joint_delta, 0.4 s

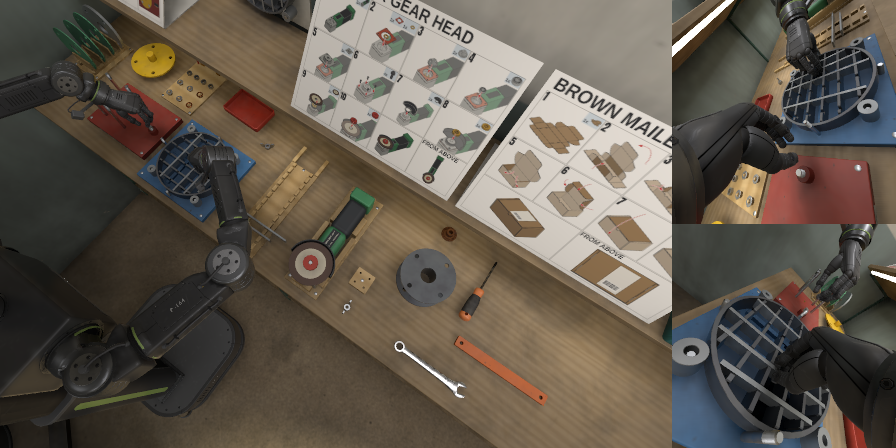R joints 87 18 -92 72 116 -53 -45, 563 50 46, 1 9 -100, 3 100 9, 0, tips 13 32 104, 22 44 106, 7 44 105, -8 35 47, -18 35 43. L joints 104 62 -104 91 115 -53 -32, 564 268 108, 3 -3 -100, -60 80 -4, 14, tips 13 -26 105, 20 -53 106, 5 -53 105, -8 -34 55, -18 -33 50. Torso joints 613. Base. Camera 350 -560 1013, 29 18 -94, 57 -82 2

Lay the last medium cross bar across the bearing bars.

R501503501503500498501505t500497500i499504500m499504501r500500500l500500500 L500500500500500500500501t500501500i500499500m500500500r500500500l501501501 B500500500
